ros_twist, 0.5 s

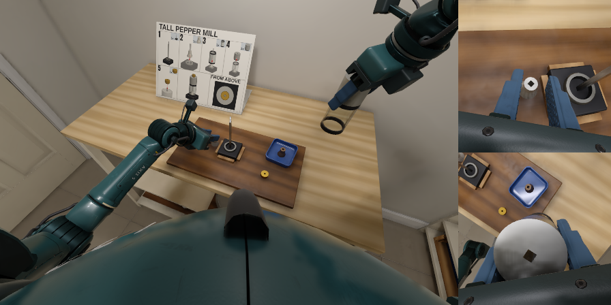R 450 -217 315, 29 16 -94, 47 -88 0, 52. L 556 92 73, 61 -46 -64, -60 -80 0, 28. Base. Head 4 52. Camera 104 5 562, 61 4 -79, 6 -100 0

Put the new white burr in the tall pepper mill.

right_twist: {linear: {x: 0.000, y: 0.000, z: 0.000}, angular: {x: 0.00, y: 0.00, z: 0.00}}
right_gripper: {position: 0.042}
left_twist: {linear: {x: 0.014, y: -0.008, z: -0.048}, angular: {x: 0.00, y: 0.00, z: 0.00}}
left_gripper: {position: 0.028}
cmd_vel: {linear: {x: 0.000, y: 0.000}, angular: {z: 0.000}}
head: {pan: 0.00, tilt: 0.00}
